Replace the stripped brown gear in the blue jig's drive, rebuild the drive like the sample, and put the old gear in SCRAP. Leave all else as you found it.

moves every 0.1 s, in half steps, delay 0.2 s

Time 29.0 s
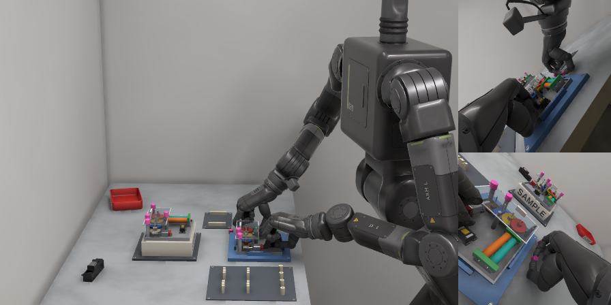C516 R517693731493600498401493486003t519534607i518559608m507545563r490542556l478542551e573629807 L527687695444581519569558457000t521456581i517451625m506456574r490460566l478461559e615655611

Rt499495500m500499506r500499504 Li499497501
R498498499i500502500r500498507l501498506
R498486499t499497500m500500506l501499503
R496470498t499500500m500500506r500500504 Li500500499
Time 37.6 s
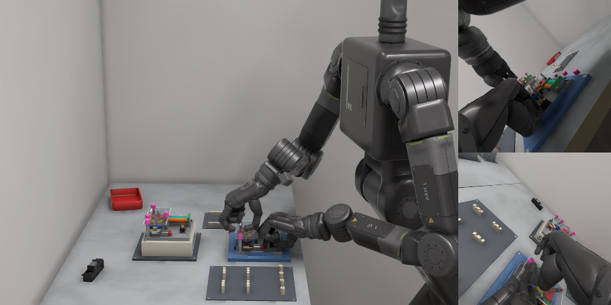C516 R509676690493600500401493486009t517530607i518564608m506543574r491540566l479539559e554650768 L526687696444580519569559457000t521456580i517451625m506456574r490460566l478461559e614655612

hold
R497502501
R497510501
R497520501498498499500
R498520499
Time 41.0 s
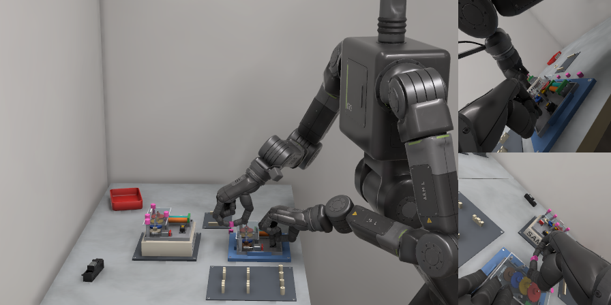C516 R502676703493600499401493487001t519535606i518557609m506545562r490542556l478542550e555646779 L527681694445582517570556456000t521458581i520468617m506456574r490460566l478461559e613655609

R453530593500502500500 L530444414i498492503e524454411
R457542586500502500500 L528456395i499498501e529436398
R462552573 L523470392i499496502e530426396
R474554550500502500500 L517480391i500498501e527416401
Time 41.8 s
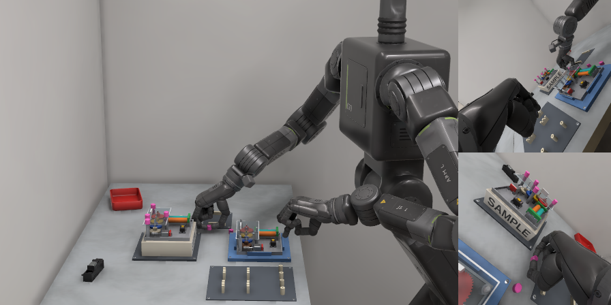C516 R489691731493600499401493489001t518535606i518557609m506545562r490543556l478542550e560632800 L536665660445582518570556456000t521456580i517454624m506456574r490460566l478461559e621633576

Rt500498500i500502500 L498500490
Rt500497500i500502500
Rt500495501i499507499m500499502r500500501l500499501
Rt499496500i499506499m500499506r500498503l501497503
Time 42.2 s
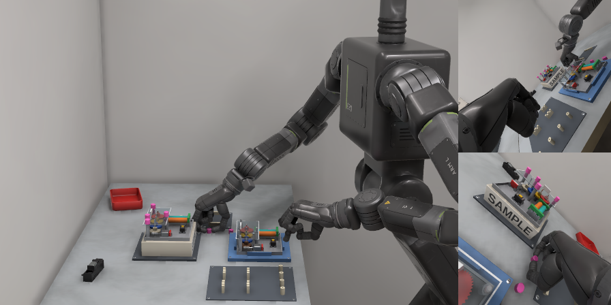C516 R489693731493600499401493489004t518533606i518559609m506545562r490542556l478542550e561633799 L536665655445582518570556456000t521456580i517452625m506456574r490460566l478461559e622626571

Rt499498500i499503499r500499506l500499504
Rm500500506r500499504l501498504
Rt500501500i500499500m500500506r500500503l500499505
Rr500500502 L497500501
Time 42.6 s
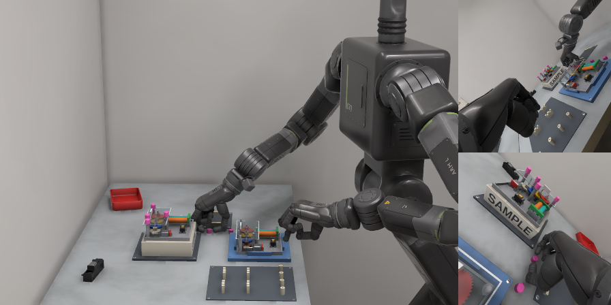C516 R489693731493600499401493489010t518529606i518564608m506544568r490540560l478540554e561633799 L536665655445582517570556456000t521456580i517452625m506456574r490460566l478461559e622626571

Rm500500502r500500502l500500503
Rm500500502r500500502
Rr500500502l501500502
Rr500500502 L498500499
R497494501r500500502l500500501
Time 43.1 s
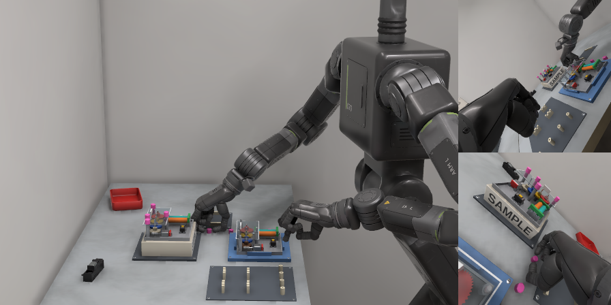C516 R489693731493600499401493489009t518530606i518564608m506544574r490540564l479539559e561633799 L536665655445582517570556456000t521456580i517452625m506456574r490460566l478461559e622627571

R497480501
R503458495500502500500t500502500
R514436482500508500500t500506498i501494497m500500499r500500499l500500499
R533430463499514502500t500502500i501497500m499500500r499500500l501500500
R554436440499518502500t500505498i501495498m500500499r500500499l500500499
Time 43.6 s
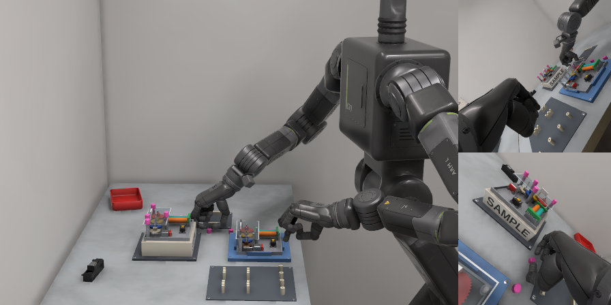C516 R489689731493600499401493489009t518530606i518564608m506544574r490540566l479539560e560632800 L536666655445582517570556456000t521456580i517452625m506456574r490460566l478461559e622627571

R570454424499520502500t501511495i502490495m500500497r500501498l500501498e503554438
R574470415498522504500t500499500i500499500m500500501r500500501l500501500e506564420
R565488424498520504500t500503499i500496499m500500499r500500499l501500499
R549500442499516502500t499493504i498506504m500500502r500500502l500500501
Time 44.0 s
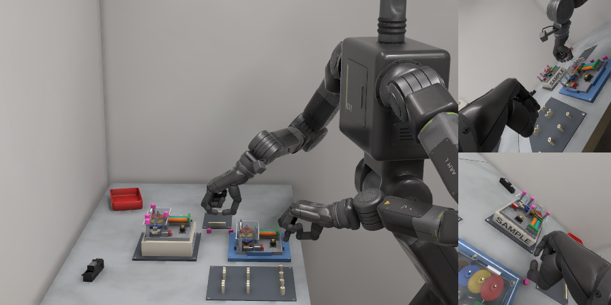C516 R498677721491600499400491501000t518537604i519557605m506544573r490540565l478539559e560638793 L536666655445582517570556456000t521456580i517452625m506456574r490460566l478461559e622627571

R528506468500510500500r500500501
R512504486t500496502i499505502l500500501
Rm500500501
hold
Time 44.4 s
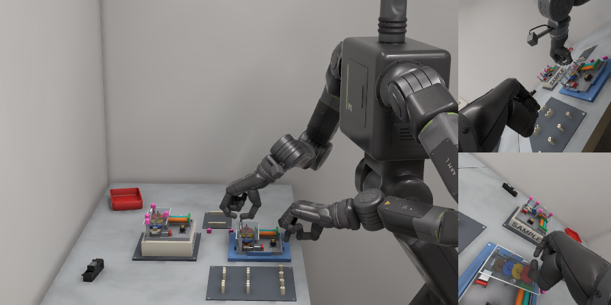C516 R509675709489599499401489512001t517535606i518559607m506543573r490540566l478539559e563648780 L536666655445582517570556456000t521456580i517452625m506456574r490460566l478461559e622627571

hold
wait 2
R498502504
hold
hold
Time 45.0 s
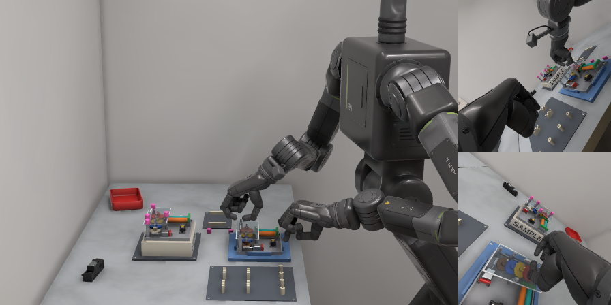C516 R509676709489599499401490512003t518534606i518561608m506543574r490540566l479539559e563648780 L536666655445582517570556456000t521456580i517452625m506456574r490460566l478461559e622627571

hold
R500510500500502500500
R501520498
R501524498
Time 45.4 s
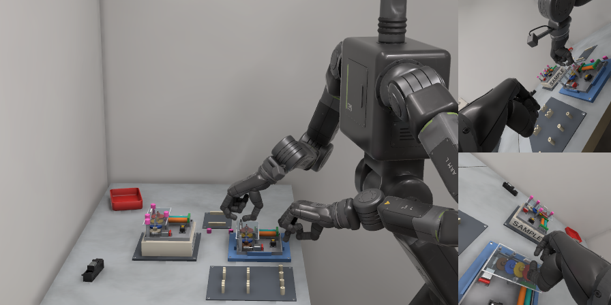C516 R509676709489599499401489512003t518534606i518561608m506543574r490540566l479539559e563648780 L536666655445582517570556456000t521456580i517452625m506456574r490460566l478461559e622627571

R498518499t500503500i501497500
R497510501t500505500i501495500
hold
Ri500495500
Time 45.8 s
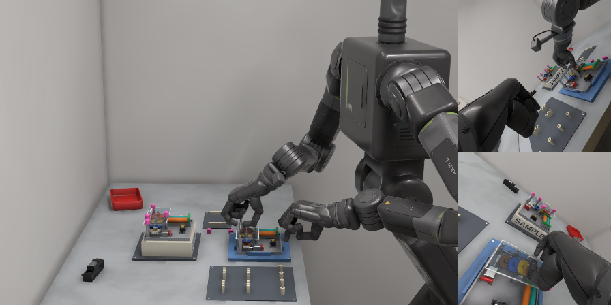C516 R509680709489599499401489513002t518535606i519559608m506543574r490540566l479539559e565649780 L536666655445582517570556456000t521456580i517452625m506456574r490460566l478461559e622627571

Rt500496500i500495500
Rt500496500i500497500
Rt501505496i502493495m500500498r500500499l500500499
R497498501t502515491i503487490m500500497r500500497l500500497
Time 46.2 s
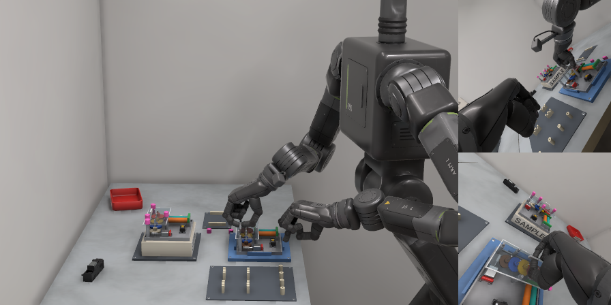C516 R509680709489599499401489513000t518536606i519554608m506543574r490540566l479539559e565649780 L536666655445582517570556456000t521456580i517452625m506456574r490460566l478461559e622627571

R500494500t503521486i504483485m500500497l501500497
R498488499t502520488i503483487m500500497r500500497
R498486499t503521487i504481486m500500497r500500497l501501498
R497482501m500500497l501500498
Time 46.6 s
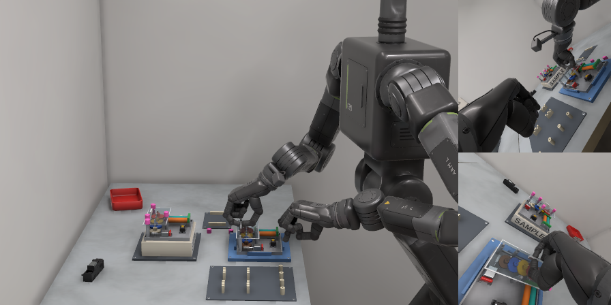C516 R510680709489599499401489513000t518537605i519552607m506543571r490540563l479539557e565649780 L536666655445582517570556456000t521456580i517452625m506456574r490460566l478461559e622627571

R499482502t503521486i504481485m500500497r500500497l500500498
R497486501m500500497r500500497l500500498
hold
Rm500500497r500501497l500501498
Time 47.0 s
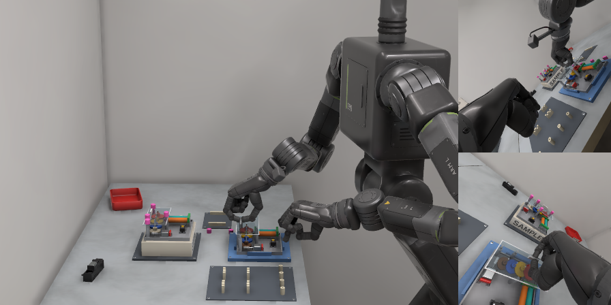C516 R510676709489599499401489513000t518538606i519552608m506544568r490540560l479540554e564649779 L536666655445582517570556456000t521456580i517452625m506456574r490460566l478461559e622627571

R500500500
hold
R494496511m500501498r499501499l500501499
R487490529e494482528
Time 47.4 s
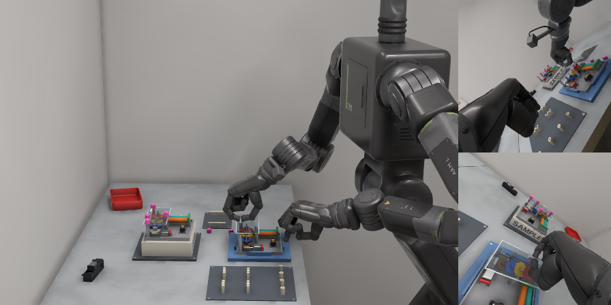C516 R509676709489599499401489513000t518538606i519552608m506544564r490541557l479541552e564649779 L536666655445582517570556456000t521456580i517452625m506456574r490460566l478461559e622627571

R476488558e495466556
R464492585r500502499e502448582
R458498605e512432597
R454504613497500501500e517418600
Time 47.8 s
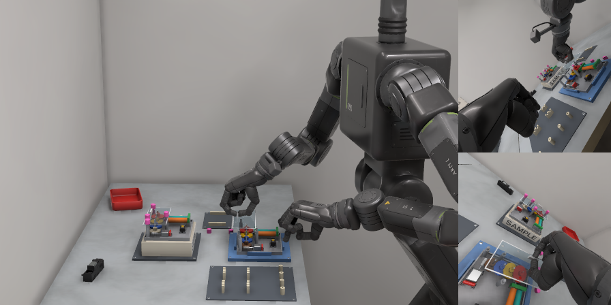C516 R507674716489599499401489513000t518538606i519552608m506545563r490542557l478542551e563645785 L536666655445582517570556456000t521456580i517452625m506456574r490460566l478461559e622627571

R454512613e518414593
R454518613e518412582
R456528608e516420565
R457540602
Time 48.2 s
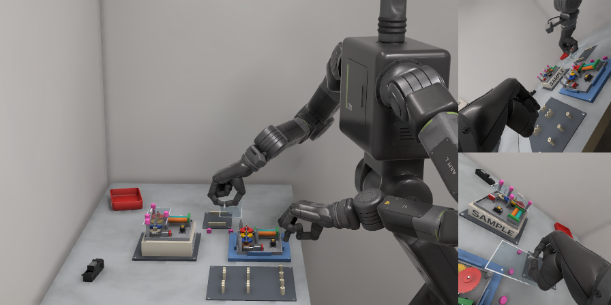C516 R498676738489599498401489513000t518538606i519552608m506545563r490543556l478542551e566630803 L536666655445582517570556456000t521456580i517452625m506456574r490460566l478461559e623627572

R468550582 L498500499
R480550551
R490542524499500502500t502511494i502489493
R494526506t501500500i500499500
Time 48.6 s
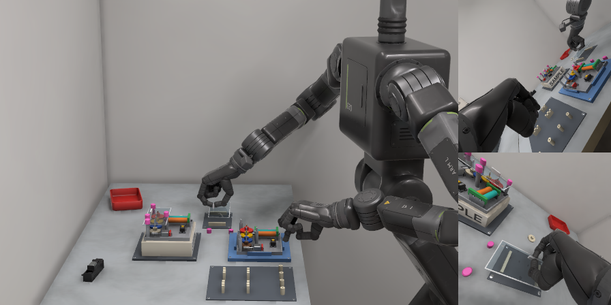C516 R491685757489599498401490513000t518538606i519552608m506545563r490543556l478542551e569618813 L536666655445582517570556456000t521456580i517452625m506456574r490460566l478461559e622627571

R497512501t500499500i500501500
Rt500498500i500502500
Rt500498500i500503500
Rt500497500i500503500
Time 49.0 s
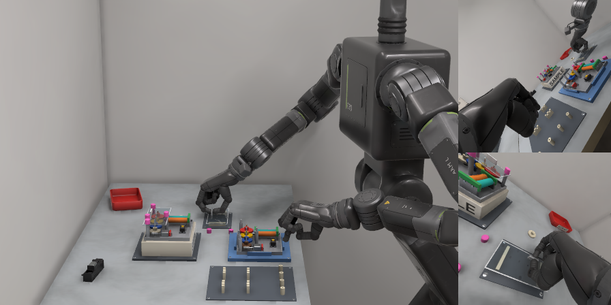C516 R490689759488599497402489513000t518537606i519553608m506545563r490543556l478542551e570619813 L536666655445582517570556456000t521456580i517452625m506456574r490460566l478461559e622627572

Rt500495500i499506500m500499504r500498504l500499501
Rm500498507r500499503l501498505
Rm500498507r500498507l500499504
R499500497m500500506r500500504l500499503
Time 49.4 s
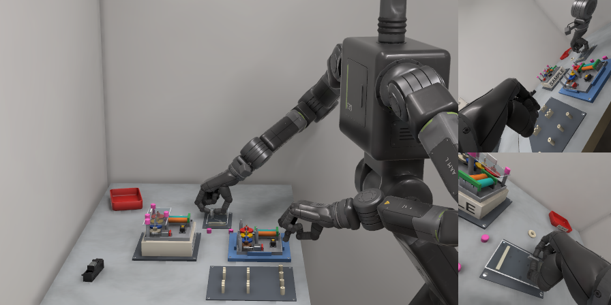C516 R490689759488599497402489513003t518533606i519558608m506544565r490542558l478541552e570619813 L536666655445582517570556456000t521456580i517452625m506456574r490460566l478461559e622627572

Rm500501505r500500504l500500502
Rt500499501r500500502
Rr500500502l500500502
hold
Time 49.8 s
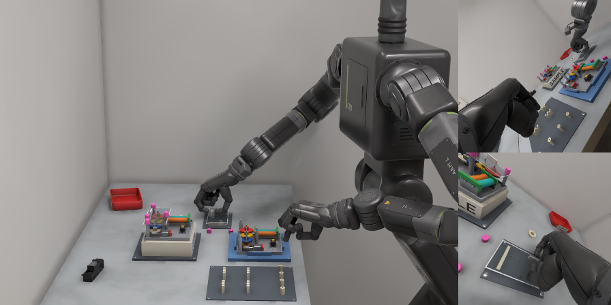C516 R490689759488599497402489513005t518532606i518561608m506543573r490541563l478540556e570619813 L536666655445582517570556456000t521456580i517452625m506456574r490460566l478461559e622627572

Rr500500502l500500502
R498498499r500499501
R499486497r500499501l501500501
R500470496t500497501i500502500
R509454480501498498500t500499500
R520448458501494498500t500501500l500499501
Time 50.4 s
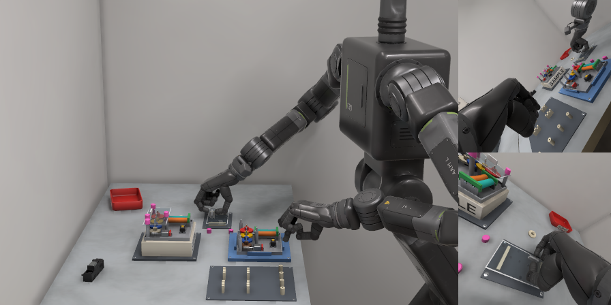C516 R490689758488599497401489513006t518531607i518561608m506543574r490541566l478540559e570619813 L536666655445582517570556456000t521456580i517452625m506456574r490460566l478461559e622627572

R532456431502492496500
R540468412502490496500
R545478402502488496500e486554463
R549484399502486496500e484558453
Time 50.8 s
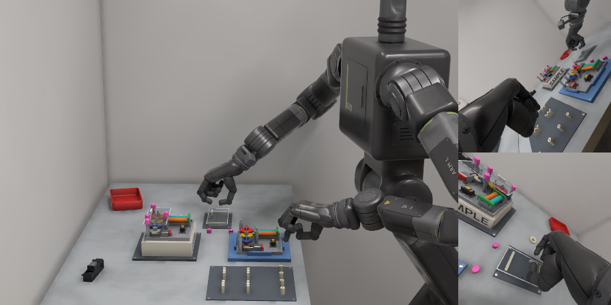C516 R494680751489599498401490510007t518531607i518562608m506544574r490540566l478539560e569618813 L536666655445582517570556456000t521456580i517452625m506456574r490460566l478461559e622627572

R546490400502486496500e485566442
R547496398503488495500e488570433
R546502404503488495500e489566431
R542504411502488496500e490556434
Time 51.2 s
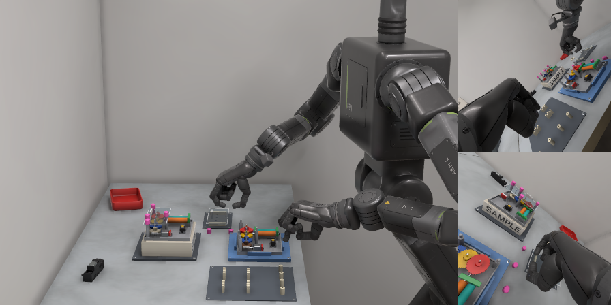C516 R504676732492600498400492501007t518531607i518562608m506544574r490540566l478539560e566630804 L536666655445582517570556456000t521456580i517452625m506456574r490460566l478461559e622627571

R532510431502488496500
R520510454501492498500
R509508480501496498500
hold
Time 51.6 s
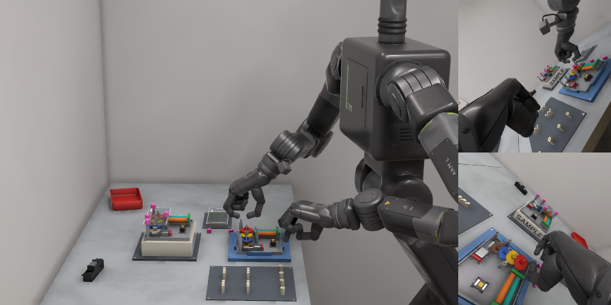C516 R512677714494600499400494493007t518531607i518562608m506544574r490540566l478539560e564642791 L536666655445582517570556456000t521456580i517452625m506456574r490460566l478461559e622627571

hold
hold
hold
hold
hold
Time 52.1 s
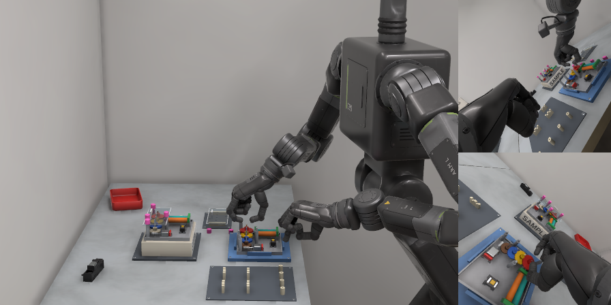C516 R514678711495600500401495491007t518531607i518562608m506544574r490540566l478539560e564643789 L536666655445582517570556456000t521456580i517452625m506456574r490460566l478461559e622627571

R497500501
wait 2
R497512501
R499526502
R499528502
R499520502t500503500i500497500
R497510501t500505500i500494500
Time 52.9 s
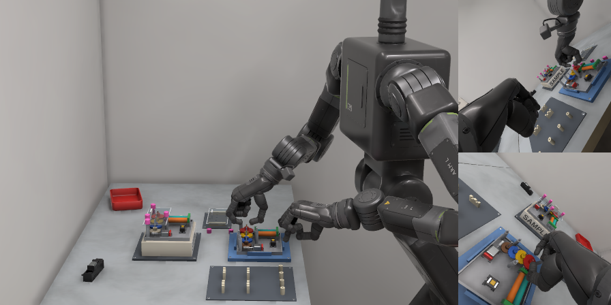C516 R513681712495600500401495491007t518531607i518562608m506544574r490540566l478539560e565643789 L536666655445582517570556456000t521456580i517452625m506456574r490460566l478461559e622627571

R498506499
Ri501494500
Rt500498499i500498499
Rt501501498i501497498m500500499r500500499l501501499
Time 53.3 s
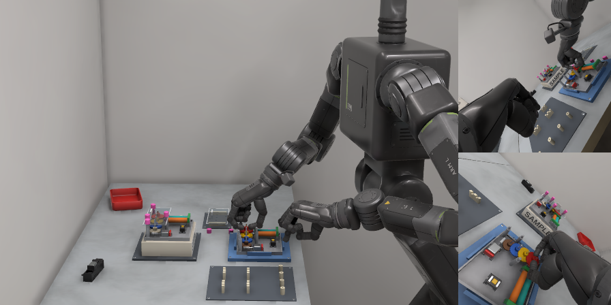C516 R513683712495600500401495491001t517535607i518558609m506544574r490540566l478539560e566643789 L536666655445582517570556456000t521456580i517452625m506456574r490460566l478461559e622627571

Rt501504496i501495496m500500497r500500497l501500497
R499496502t501506497i501495497
R499490502t501506497i501494497m500500497r500500497l501500497
R497486501t500506498m500500497r500500497l501501497
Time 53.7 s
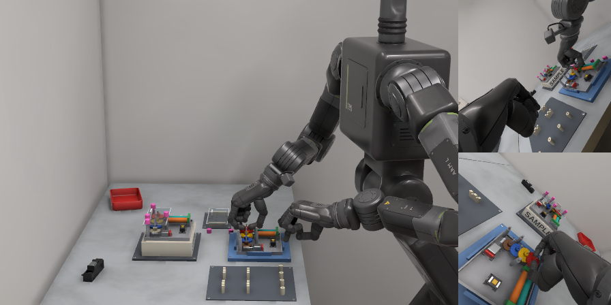C516 R513684712495600500401495491001t518534605i519556607m507544573r490540565l479539559e566643789 L536666655445582517570556456000t521456580i517452625m506456574r490460566l478461559e622627571

R498488499m500500497
R498488499i501493497m500500497r500500497l500500498
R498488499m500500497r500500497l500500498
R497484501
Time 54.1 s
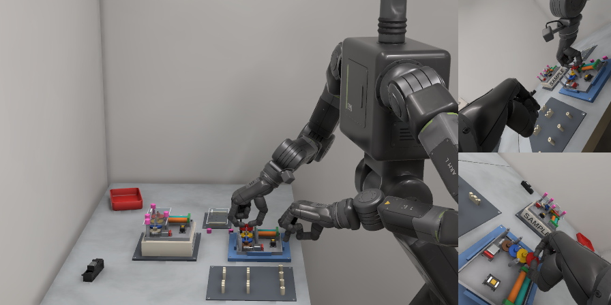C516 R513681712495600500401495491000t518535605i519556608m507544569r490540561l479540555e565643789 L536666655445582517570556456000t521456580i517452625m506456574r490460566l478461559e622627571

R497482501m500500497r500501498l500501498
R499480502
R498482499
R498488499m500501498r499501499l500501499
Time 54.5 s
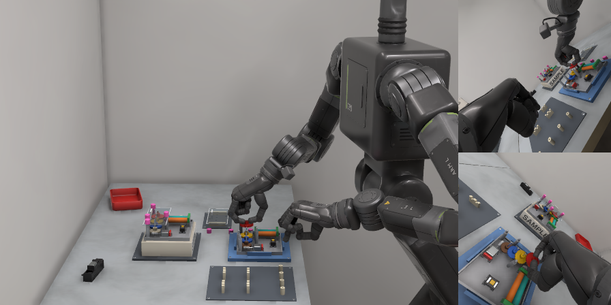C516 R513679712495600499401495491000t518535606i519556608m507544565r490540558l479540553e565643789 L536666655445582517570556456000t521456580i517452625m506456574r490460566l478461559e622627571

hold
hold
Rr500501499
hold
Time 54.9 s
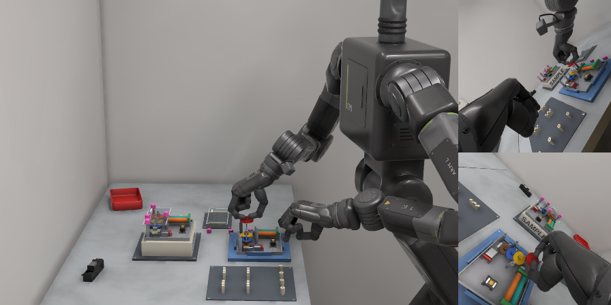C516 R513676712495600500401495491000t518535606i519556608m507545563r490542557l478541551e564643789 L536666655445582517570556456000t521456580i517452625m506456574r490460566l478461559e622627571

R501494507
R505486516
R512484538
R521492563e524448569
R528510580e536426589
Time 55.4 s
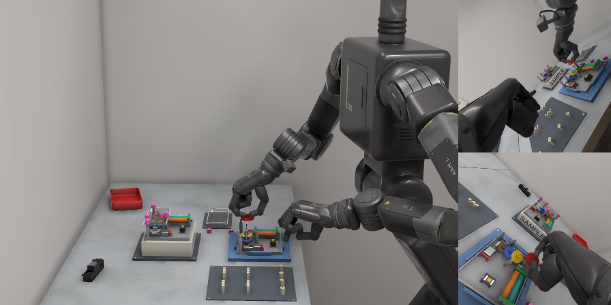C516 R514675714495600500401495491000t518535606i519556608m507545563r490542556l478541551e564642790 L536666655445582517570556456000t521456580i517452625m506456574r490460566l478461559e622627571

R529528586e541416589
R528548576
R522566561
R515566540
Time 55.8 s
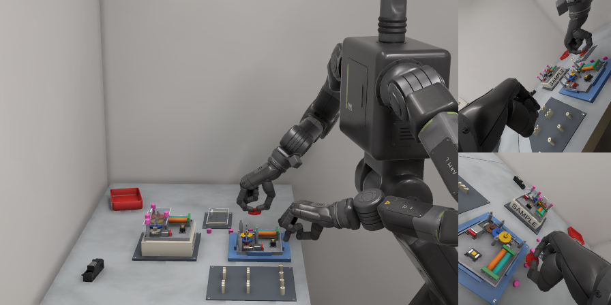C516 R520678729495600500401495491000t518535606i519556608m507545563r490542556l478541551e571630805 L536666655445582517570556456000t521456580i517452625m506456574r490460566l478461559e623626572

R507556522
R501540507t500503499i501496498
R500524500t499500500i500499500
R498510499t500499500i500501500
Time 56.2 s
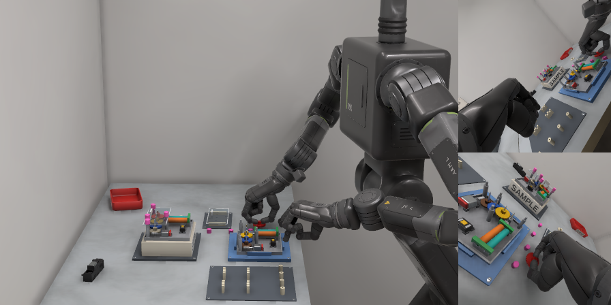C516 R523690737495600500401495491000t518535606i519556608m507545563r490542556l478541551e576623811 L536666655445582517570556456000t521456580i517452625m506456574r490460566l478461559e622627571

Rt500498500i499502500
Rt501497500i500502499
R498500499t500497501i500503500
Rt500497500i500503500m500500501r500500501
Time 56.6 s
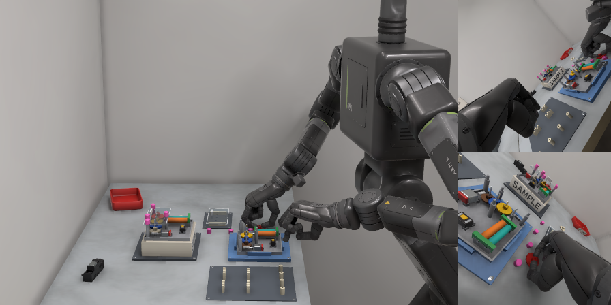C516 R523692737495600500401495491003t518533606i518558608m507545563r490542556l478541551e577624811 L536666655445582517570556456000t521456580i517452625m506456574r490460566l478461559e622627571

Rt499500500i500504500m500499505r500498503l500499504
Rt500501500m500499506r500497503
R498496499m500500506r500498503
R498486499m500500505
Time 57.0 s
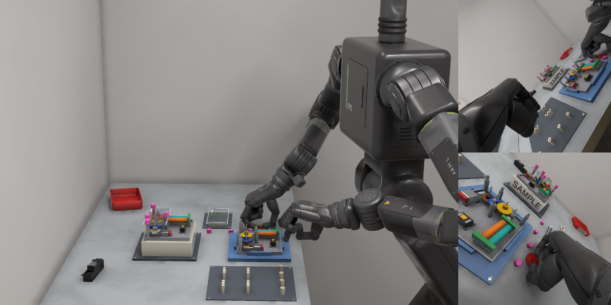C516 R523692736495600500401495491007t517531606i518561608m507544565r490541558l478541553e577624810 L536666655445582517570556456000t521456580i517452625m506456574r490460566l478461559e622627571

R497470496500498500500r500500502l500500502
R495450488m500500503r500500502
R489440474500496500500m500500503r500500502
R482438448500494500500r500500502l500500502e468530474
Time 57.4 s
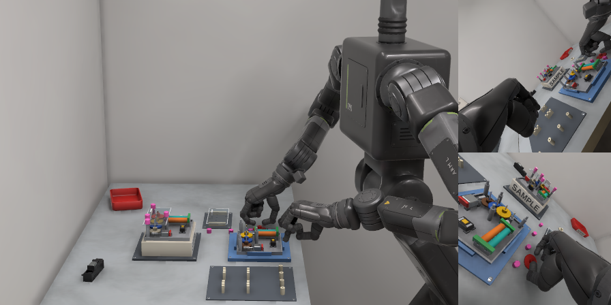C516 R523688736495600499401495491006t518532606i518562608m507544571r490540561l478540556e577623811 L536666655445582517570556456000t521456580i517452625m506456574r490460566l478461559e622627571

R476448426501492498500r500500502
R471462410501492498500r500500502
R468478406501492498500r500500502l501500501
R471492410501492498500r500501502l501499501
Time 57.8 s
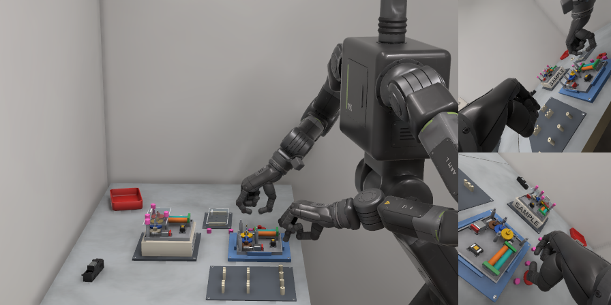C516 R519677725495600499401495487006t518532606i518563608m507544574r490540564l478540558e571628806 L536666655445582517570556456000t521456580i517452625m506456574r490460566l478461559e622627572

R475504423501494498500
R482514448498494499500
R488516471e485510476
R495510488500498500500
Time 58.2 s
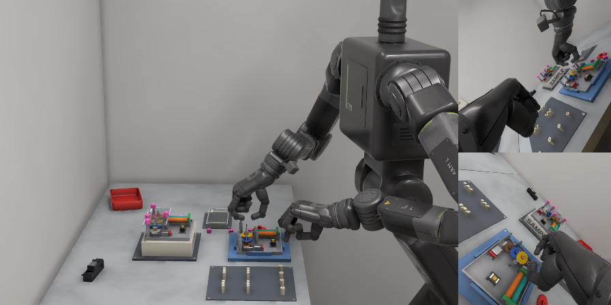C516 R514676708496600500402496482006t518532606i518563608m507544574r490540566l479539559e563642790 L536666655445582517570556456000t521456580i517452625m506456574r490460566l478461559e622627572

hold
hold
hold
R497510501
R497522501
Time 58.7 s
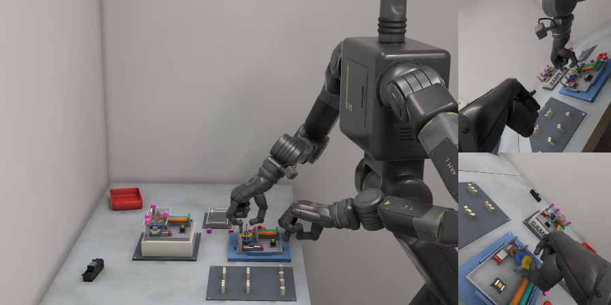C516 R513678706496600500402496480006t518532606i518563608m507544574r490540566l479539559e561644786 L536666655445582517570556456000t521456580i517452625m506456574r490460566l478461559e622627572

R499528502
R499524502
R499518502
R497512501t500503500i500497500
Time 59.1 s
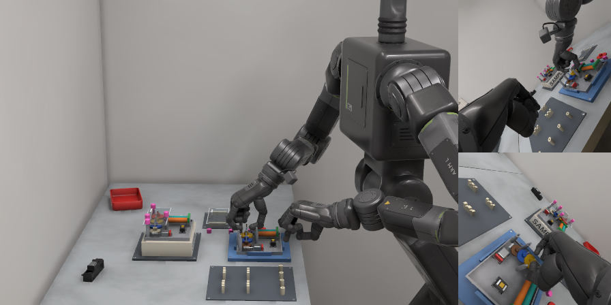C516 R513682706496600500402496480006t518532606i518563608m507544574r490540566l479539559e562644786 L536666655445582517570556456000t521456580i517452625m506456574r490460566l478461559e622627571

R498508499t500505500i500495500
R498504499i500495500
Ri500495500
Ri501495500
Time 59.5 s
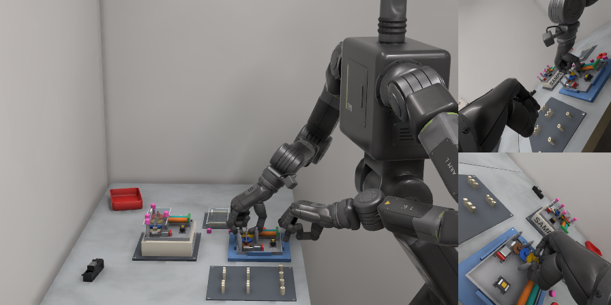C516 R513684706496600500402496480001t518535606i518559608m507544574r490540566l479539559e563644787 L536666655445582517570556456000t521456580i517452625m506456574r490460566l478461559e622627571

Rt499497500i500499500
Rt500500498i501498498m500500499
R497496501t500503497i500496497m500500497r500500497l500500497
R499492502t501506497i501495497l501500497
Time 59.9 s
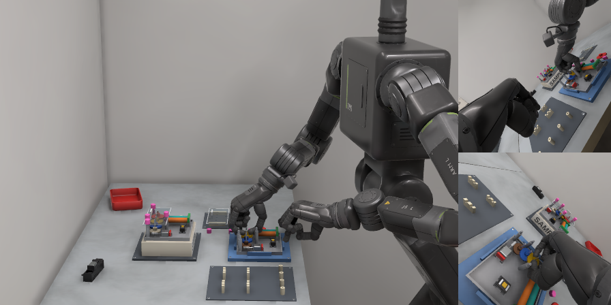C516 R513684706496600500402496481000t518535607i519556608m507544574r490540566l479539559e563644786 L536666655445582517570556456000t521456580i517452625m506456574r490460566l478461559e622627571

R497488501m500500497r500500497
R497486501t501504499i501496499m500500497r500500497l501501498
R498486499t500502500i500498500m500500497l500500498
R498486499i500498499m500500497r500500497l500500498
